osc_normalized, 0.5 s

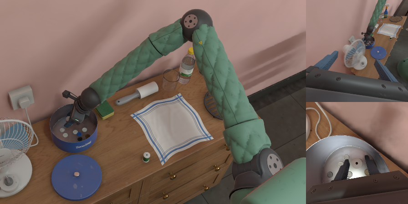R 813 -471 37, 48 7 -88, 13 -99 0, 47. L 890 31 527, 3 -82 -57, -86 27 -43, 110. Camera 404 420 1476, 5 -61 -79, -96 -23 12

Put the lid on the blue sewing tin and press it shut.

[-0.028, 0.059, 0.254, -0.007, -0.005, 0.014, 0.15, 0.001, -0.003, -0.001, 0.000, 0.000, 0.000, -1.00]
